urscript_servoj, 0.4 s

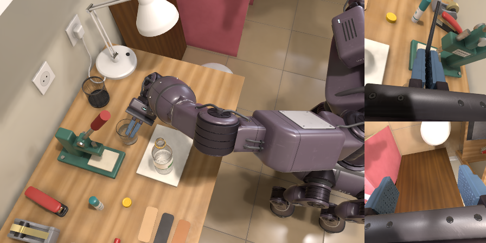R joints 42 119 13 109 120 -97 35, 598 -397 320, 0 0 -100, 0 100 0, 94. L joints 138 56 -122 83 59 -102 -24, 843 341 139, 22 91 -36, 92 -8 38, 6. Torso joints 79. Camera 546 699 1043, 15 -44 -89, -95 -31 -1
servoj([0.7391, 2.0698, 0.2292, 1.9073, 2.0879, -1.6917, 0.6048]) # right
rq_move(0) # right
servoj([2.4022, 0.9736, -2.1277, 1.4553, 1.0265, -1.7810, -0.4120]) # left
rq_move(240) # left
set_torso([0.079])

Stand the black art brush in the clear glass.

servoj([0.7562, 2.0606, 0.2296, 1.9106, 2.0841, -1.7051, 0.6120]) # right
servoj([2.4056, 0.9778, -2.1242, 1.4633, 1.0307, -1.7813, -0.4079]) # left
rq_move(174) # left
